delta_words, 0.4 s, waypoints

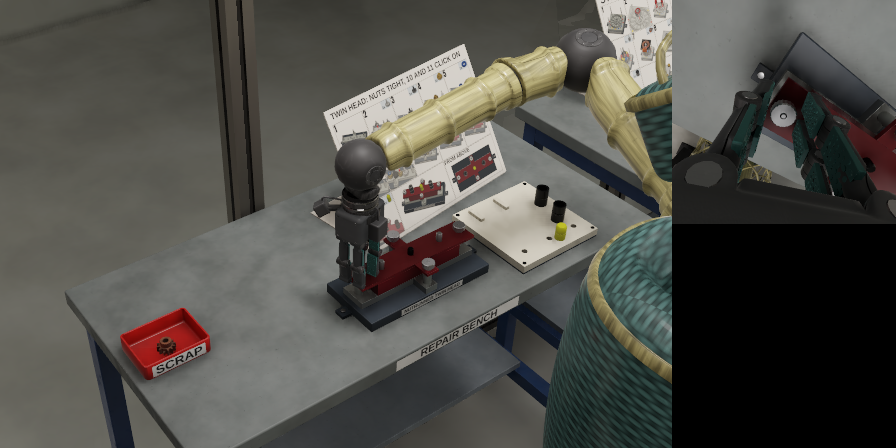R 42 1120 1341, 0 100 1, 58 -1 81, 31. Base. Camera 1211, 0 60 80, 100 0 0

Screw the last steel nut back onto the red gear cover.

R right 0 tipaway 0 close 29 B500500500
